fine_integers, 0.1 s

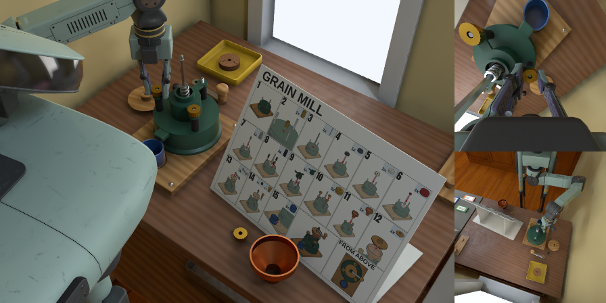R 660 124 146, 0 0 -100, -44 90 0, 26. Base. Camera -173 -460 1004, 61 30 -73, 44 -90 -1
65989,12442,14650,-7115,30591,49,2582,0,0,0

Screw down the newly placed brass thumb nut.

65979,12440,14556,1729,31351,43,1705,14,13,0
